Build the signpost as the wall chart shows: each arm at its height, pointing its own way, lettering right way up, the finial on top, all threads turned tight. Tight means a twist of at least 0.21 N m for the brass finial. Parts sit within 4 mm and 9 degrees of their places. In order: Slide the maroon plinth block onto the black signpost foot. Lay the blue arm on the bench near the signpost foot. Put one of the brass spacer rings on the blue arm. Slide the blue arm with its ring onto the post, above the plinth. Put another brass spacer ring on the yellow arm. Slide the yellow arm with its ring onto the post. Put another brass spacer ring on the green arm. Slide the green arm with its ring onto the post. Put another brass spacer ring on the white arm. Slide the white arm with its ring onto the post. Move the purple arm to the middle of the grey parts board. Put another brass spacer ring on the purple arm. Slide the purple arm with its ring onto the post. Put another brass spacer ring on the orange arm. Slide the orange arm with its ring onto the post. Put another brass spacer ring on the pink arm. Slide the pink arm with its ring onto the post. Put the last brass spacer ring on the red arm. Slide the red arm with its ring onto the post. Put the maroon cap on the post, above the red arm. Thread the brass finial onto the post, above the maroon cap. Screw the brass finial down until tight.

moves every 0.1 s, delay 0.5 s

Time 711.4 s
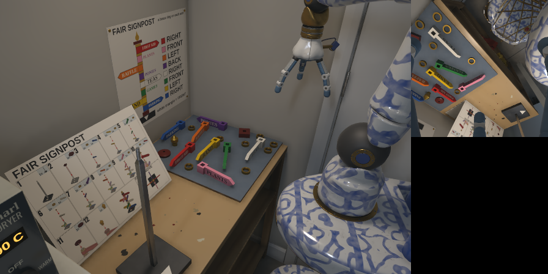C533 R574593465500600500480500402142t500418647i571541647m429541647e609517393

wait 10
R500497500
R500490500e500491500
R500482500e500482500
R500476500e500477500
R500474500e500478500
R500475500e500478500
R500478500e500478500
R500481500e500478500
R500486500e499479501
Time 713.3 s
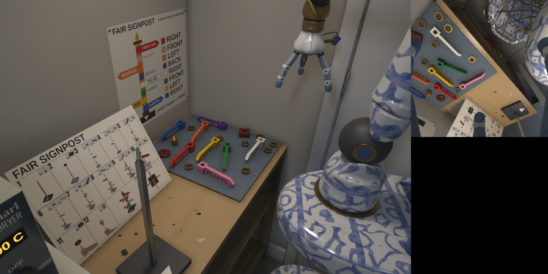C533 R574587465500600500480500402142t500418647i571541647m429541647e610514393

hold
hold
hold
hold
hold
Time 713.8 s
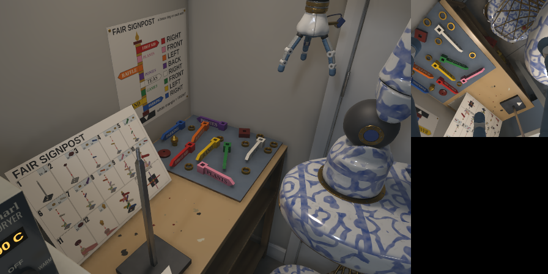C533 R574575465500600500480500402142t500418647i571541647m429541647e610502393

B501500498
B506501489
B515502474
B524504457
B532505444
B537505435
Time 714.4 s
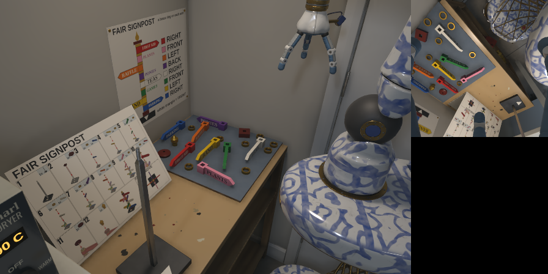C533 R574575465500600500480500402142t500418647i571541647m429541647e610499393

B539504432
B537504433
B533504441
B526504455
B517503471
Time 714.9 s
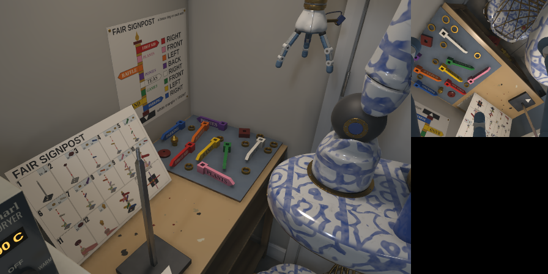C533 R574575469500600500469500405142t500418647i571541647m429541647e600499393

hold
hold
hold
hold
hold
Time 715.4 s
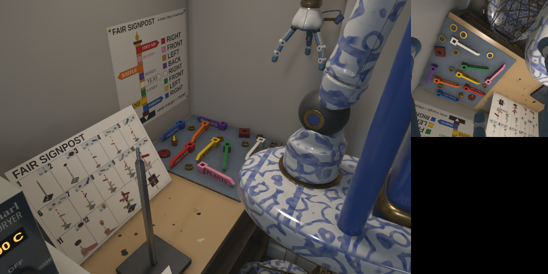C533 R573575477500600500448500414142t500418647i571541647m429541647e582499397

hold
hold
hold
Rt500501499i498499499m502499499
Rt500511503i487493504
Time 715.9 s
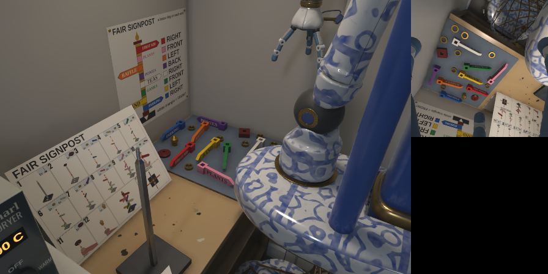C533 R574575477500600500447500415142t500418647i571541647m429541647e582499398

Rt500529507i480489505m503498499
Rt500529506i480489504m505497500
Rt500529504i480488503m506496501
Rt500529500i480488501m507496501
Rt500529497i481488499
Rt500525495i481489497
Rt500518494i483490497m501500500
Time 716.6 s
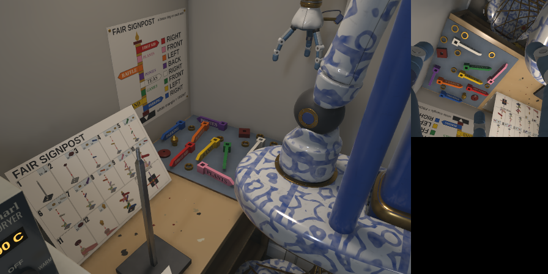C533 R574575477500600500447500415121t500437652i556533651m433539646e582499397

Ri485492497
Ri486492497
Rt500502499i490494497
hold
R499500501500501499500i497498499
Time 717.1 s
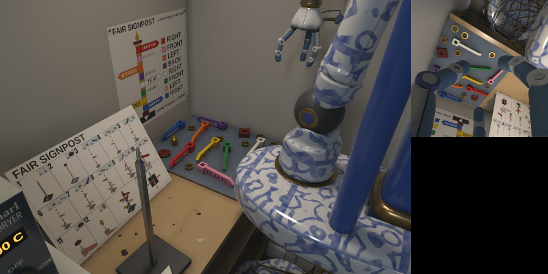C533 R574575477500600500447500415061t500483649i525514650m440534647e582499397

R498500505500505497500
R495501511501509495500
R491502516501514492500
R488505521502518490500
R484508526504522488500
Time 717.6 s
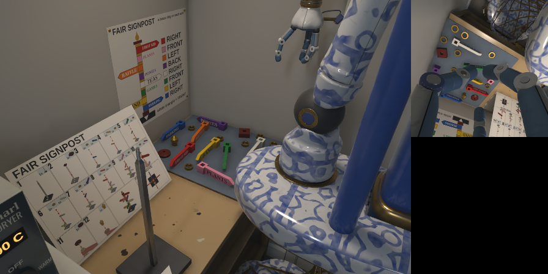C533 R574575477501600500447500415047t500488647i511506647m440535647e582499398

R480513530506525487500
R475519532507527487500
R472526534509528487500e460509542
R469534534510529488500e462514545
R467543533512529489500e463519547
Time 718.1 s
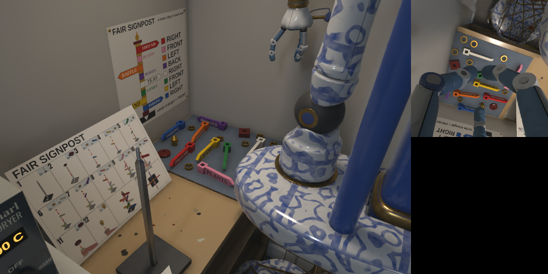C533 R569577486516599501427512433046t500488647i510506646m440535647e571497408

R465551529513528491500e464524546
R465557524513527493500e468528545
R466561518512526495500e472531543
R468563513512525497500e476534541
R471563507511523499500e481534536
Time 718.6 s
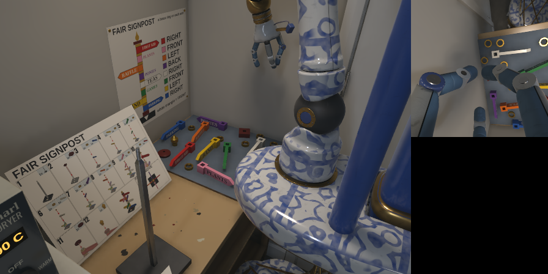C533 R556589502537593501410536475046t500488647i510506646m440535647e554501425

R475559502510521500500e485532531
R478552498508519501500e489529526
R482544496506516501500e492526521
R487534496505513501500e495520515
R491524496503509501500e497514510
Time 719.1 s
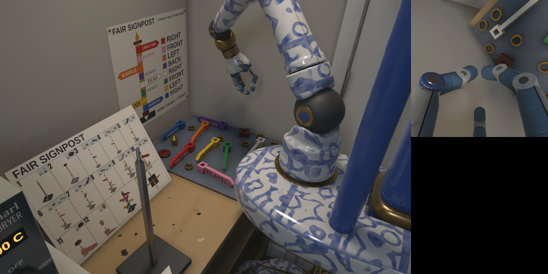C533 R538623512548588499417546531046t500488647i510506646m440535647e535521453

R495512498502504501500e500507505
R499504499501501501500e501501501
hold
hold
hold
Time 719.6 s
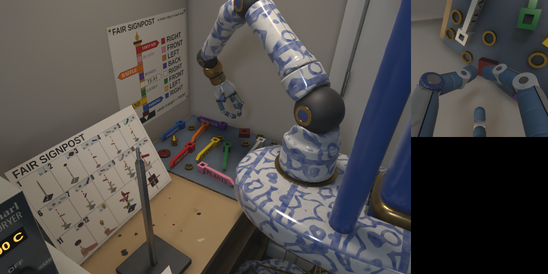C533 R529643511547588495429542556046t500488647i510506646m440535647e530532462

R505508507
R510516514
R512519516
R510515513500500501500
R506508508
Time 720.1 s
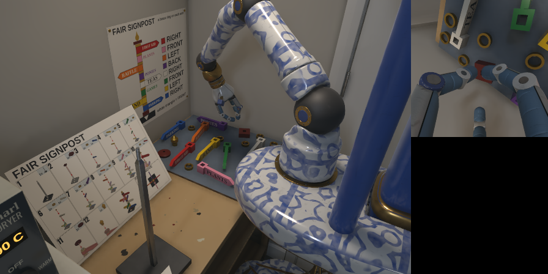C533 R529645510547588495429540558046t500488647i510506646m440535647e530534463

R502503503
hold
hold
R504507502
R508516503500500499500
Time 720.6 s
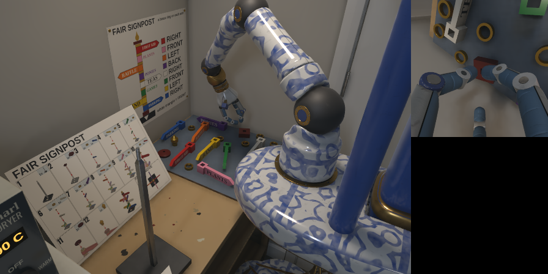C533 R533653516546589495429540558046t500488647i510506646m440535647e531540468

R511525504
R511529505
R508531504
R504529502
R501522502
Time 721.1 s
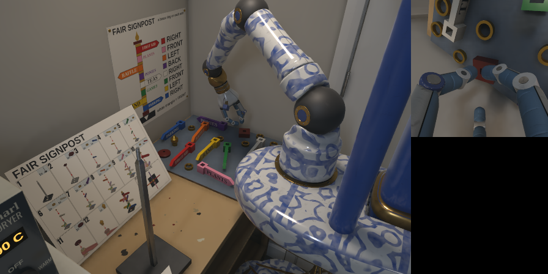C533 R535656517546588495429540558046t500488647i510506646m440535647e531543470

R500514503
R500507502
R500502501
hold
hold
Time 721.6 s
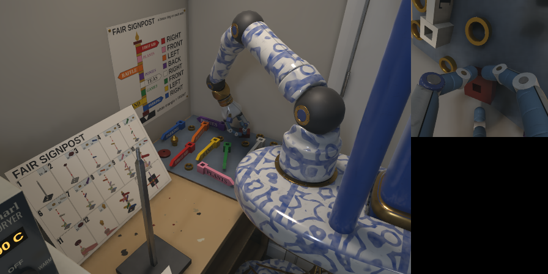C533 R538670519547588494430541558046t500488647i510506646m440535647e530552474

hold
Rm514492501
Rm515491501
Rm514492500
Rm509494499
Rm511493498
Ri499502500m514491498
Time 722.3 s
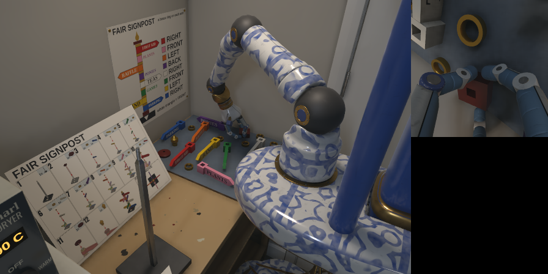C533 R538673520547588495429541558046t500488647i510506646m441535647e530555475

Rt500502499i498503500m516489498
Rt500503499i496505500m517488498
Rt500505498i495506500
Rt500506498i494507500m517487498
hold
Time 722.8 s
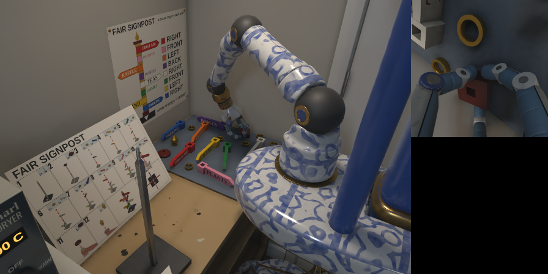C533 R538673520547588495429541558036t500487647i511505647m454527647e530555475

hold
R499488499
R496476496
R488471487
R479471477
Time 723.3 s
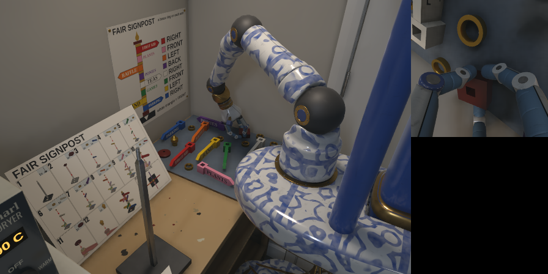C533 R538672520547588495429541558036t500487647i511505647m454526647e530555475

R469469466500501500500
R463467457500503500500
R461465452500505499500
R462463451499506499500
R463463450499506500500
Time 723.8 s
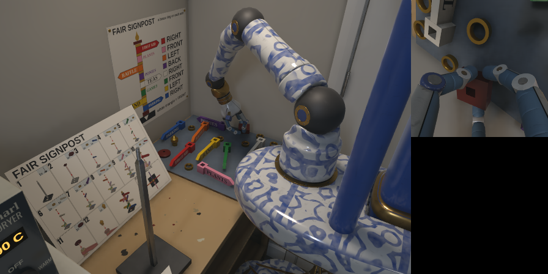C533 R536665517546588495429540558036t500489647i510507648m453525647e530548472

R465463449499506500500
R466462448499506500500e500477472
R467462448498507500500
R468463448498507500500
R468463446499507499500
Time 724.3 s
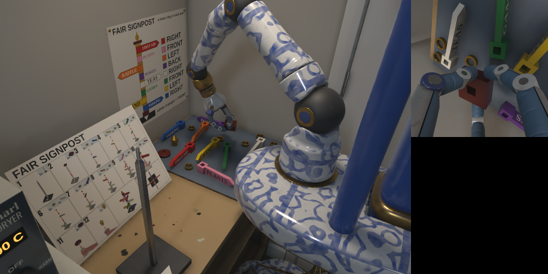C533 R518647496546588494432540562037t500489647i511509648m452524647e523532457

R469463445499507499500
R470463445499507500500
R471464445499506500500
R472465444499506500500
R473465442498507500500
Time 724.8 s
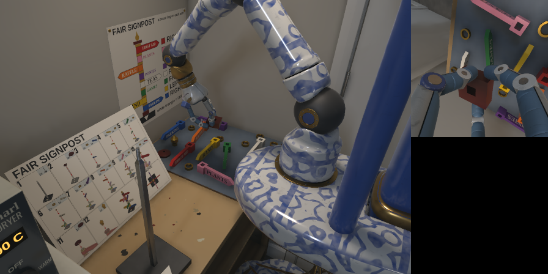C533 R501628468545589489439539569037t500489647i511509648m452524647e524519440

R475465442498507500500
R476466441499507499500
R476467440499507499500
R477467439499507500500
R479468438499507500500
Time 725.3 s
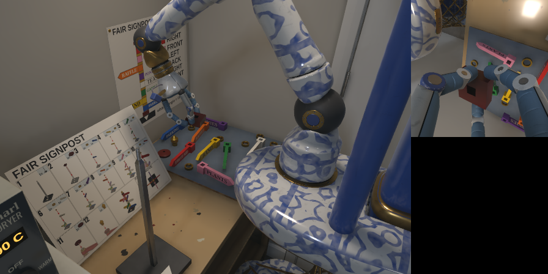C533 R486609439543589484447539575037t500489647i511509648m452524647e525512426

R481469437499506500500
R482470438499506500500
R485472440499506500500
R487475445499506500500
R491482458499505500500
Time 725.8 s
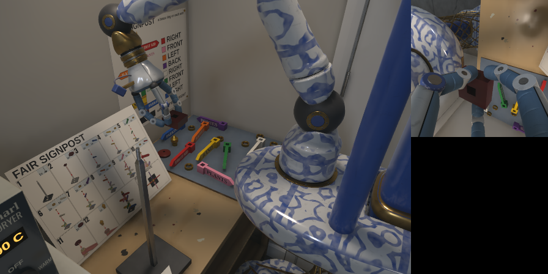C533 R474591408541589479456539581037t500489647i511509648m452524647e525509416

R494488472
R498494487499502500500
R499498496499501500500
hold
hold
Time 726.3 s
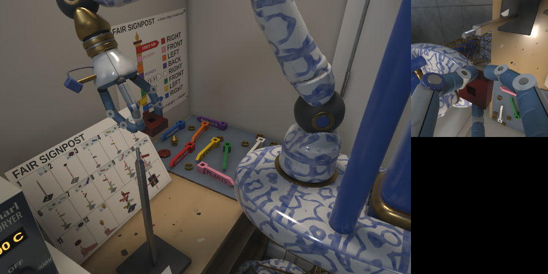C533 R465575374538589475465539585037t500489647i511509648m452524647e520511405

hold
R497502491498500499500
R493505483496499498500
R493509483496499498500
R495512489497500498500
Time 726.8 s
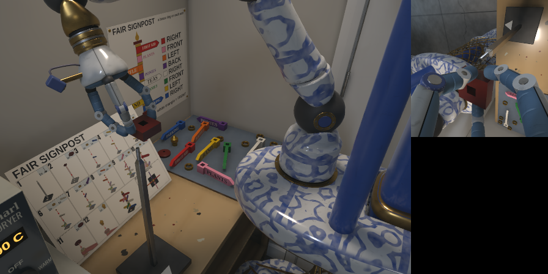C533 R464573369538589473467540586037t500489647i511509648m452524647e520511404

R498513495
R499514498
R501516500
R501519501
R500521501
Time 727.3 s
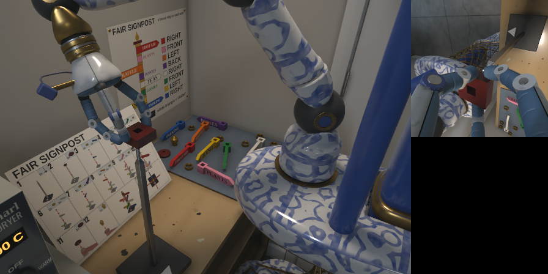C533 R462576364540587470467544584037t500489647i511509648m452524647e516514403

R500521500
R500523500
R500527500
R500537500
R500547500
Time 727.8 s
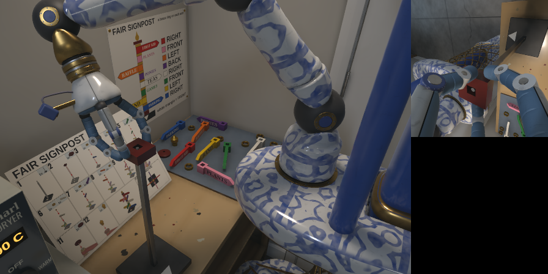C533 R462584362541586469468546583037t500489647i511509648m452524647e514516403

R500554500e484515504
R500557500
R500557500
R500557500
R500557501
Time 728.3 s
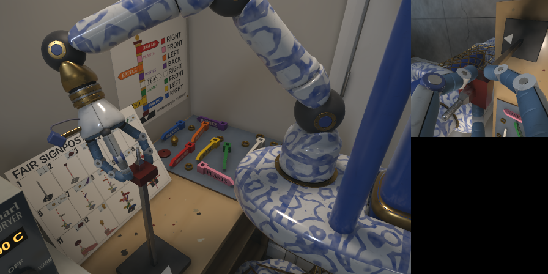C533 R462598362541586469468546583037t500489647i511509648m452524647e510519403

R500558501
R500558500
R500557500
R500554500
R500550500
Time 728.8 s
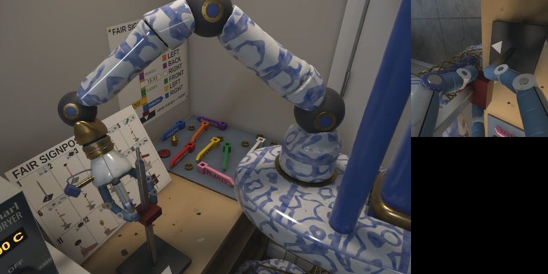C533 R462631362542585469468546583037t500489647i511509648m452524647e498532404

R500538500
R500525500
R500512500
hold
Rt500499500i500496498
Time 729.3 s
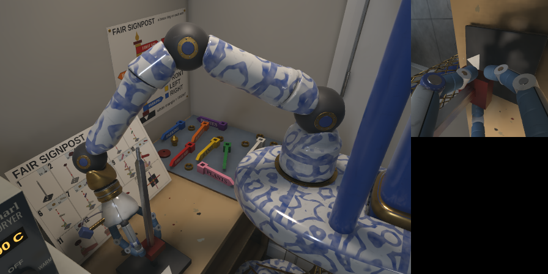C533 R462658362542585469468546583037t500489647i511509648m452524647e489547403

Rt500499499i500495497
Rt500499499i499494497m492505501
Rt500502498i497497497m485509499
Rt500504498i497501499m481512497
Rt500505499i499503502m485509497
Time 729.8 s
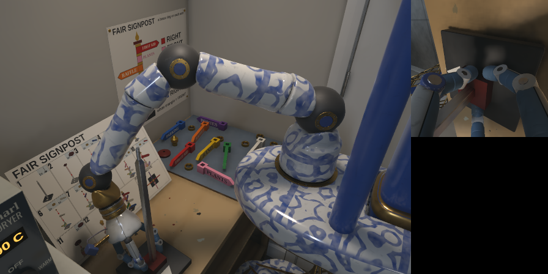C533 R462670362541586469468546583036t500489647i510508647m452524647e486555402

Ri501504502m493504499
Rt500504501m500500501
Rt500502502i501501501
Rt500500502m503498502
Rt500498500
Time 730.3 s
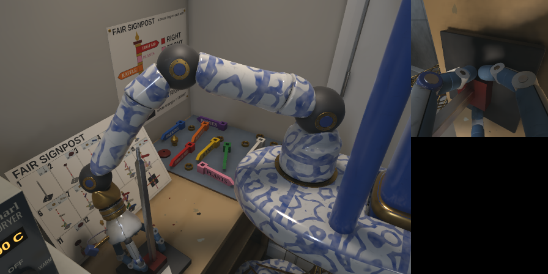C533 R462670362541586469468546583043t500488646i509502644m440531647e486555402

Rt500496498
Rt500495497
Rt500495496
Rt500498498
R499497501t500502501i499501500
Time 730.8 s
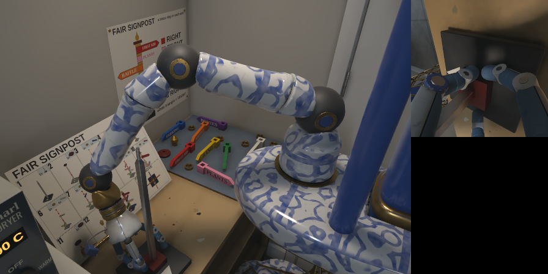C533 R462670362541586469468546583047t500490648i510506647m435534647e486555402

R493484505t500504502i498501499
R488471510
R488466515501499501500t500502501i499500500
R492471517i501500500m500502499
R496483512
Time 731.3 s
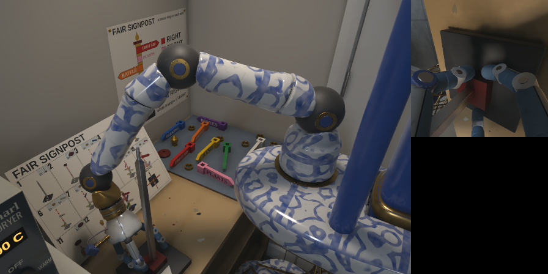C533 R462670362541586469468546583051t500484644i511505647m436533648e486555402

R498494505m500503499
hold
hold
R500493509501499501500t500488501i508504497m503499500
R501486521501498501500t500477494i519510488m508496500
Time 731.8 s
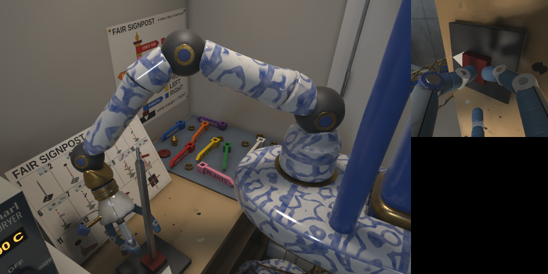C533 R457658368540587470467545583047t500488647i509506646m437533647e489548405

R505481536502497502500t500481488m511494500
R510480548504496504500t500490488m510494500
R515481557505495505500t500496495m510494500
R518483561505494505500t500498499m511494500e522473523
R519486563505493505500m511494500e523475523
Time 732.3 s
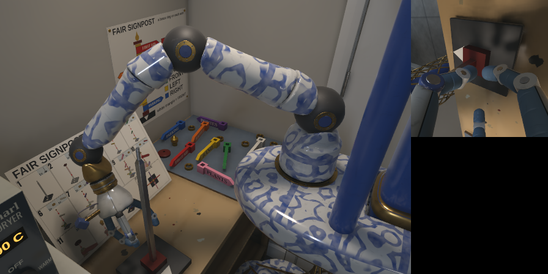C533 R457655370540587471466544583051t500486647i511507645m437536647e490546405

R520487564506493505500m511494498
R518488564506493506500t500500499m510494493
R517489565506492506500m510494490
R516491565506492507500t500499501m505497494
R515492566506492507500t500496505m504498494
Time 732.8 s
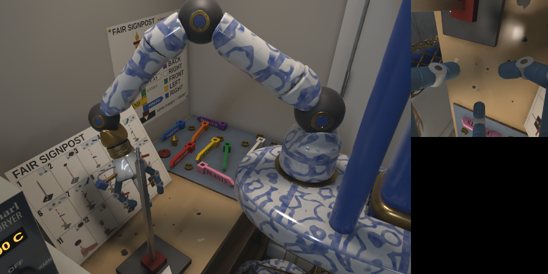C533 R463645399534592480455535582064t500466636i529516634m455526647e501530418

R513494566506492508500t500499503i497498499m502499500
R511497566506492508500t500507499i491495496m508495498
R510500566506491509500t500504496i500500499m501499498
R508502567506491509500t500504496i498499499m504498496
R507504567505491509500t500498498i505503502m497502498
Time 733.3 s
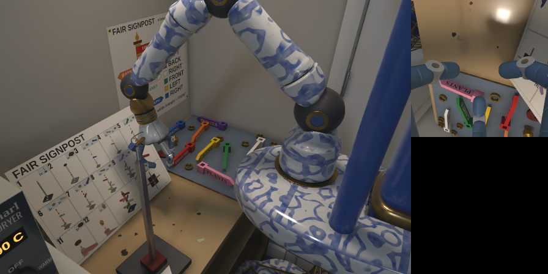C533 R471640433524597492441521578053t500465636i529516634m469518638e513521427

R507507567505492510500
R506510567505492510500
R506512566505492510500m499501500
R506515566504492510500
R507517565503492510500
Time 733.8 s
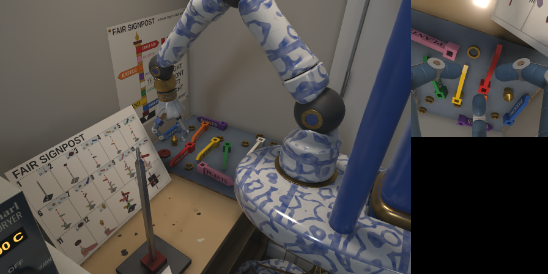C533 R475639468509599504428504569044t500469634i525514632m474515634e521520439

R503518559503493509500
R497519552503494508500
R485521543
R476521534501498503500
R474518522501499502500
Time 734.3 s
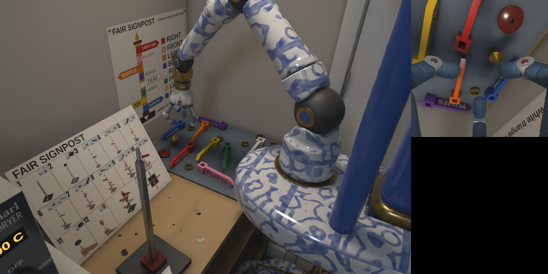C533 R477645500493599510420489559050t500467634i529516634m471517634e527527454

R480512513
R488506505
hold
hold
hold
